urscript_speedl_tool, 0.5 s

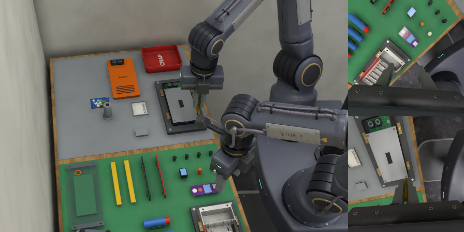R 111 979 932, 0 100 0, 100 0 6, 7. L 169 948 658, 0 100 0, 64 0 77, 54. Base. Camera 1069, 3 74 67, 100 -4 0

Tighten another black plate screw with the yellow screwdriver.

speedl(in_tool([-0.001, 0.001, 0.000, 0.00, 0.00, 0.94]), a=5) # right
rq_move(245) # right
speedl(in_tool([0.000, 0.000, 0.000, 0.00, 0.00, 0.00]), a=5) # left
rq_move(131) # left
set_base([0.000, 0.000, 0.000])
